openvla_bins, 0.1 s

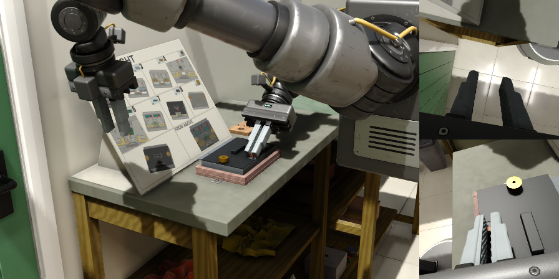R 95 23 1167, -42 80 -44, -84 -17 51, 6. L -162 -23 924, 16 82 55, 85 17 -51, 27. Base. Camera 486, -3 -94 -35

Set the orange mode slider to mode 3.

130 127 131 128 128 128 0 128 128 128 128 128 128 63 128 128 128
